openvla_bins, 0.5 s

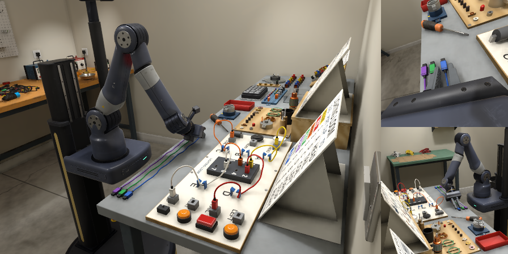R 43 36 1238, 44 24 87, 87 14 -47, 21. Base. Camera 511, -6 -93 -37

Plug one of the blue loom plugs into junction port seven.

132 126 134 128 128 128 49 128 128 128
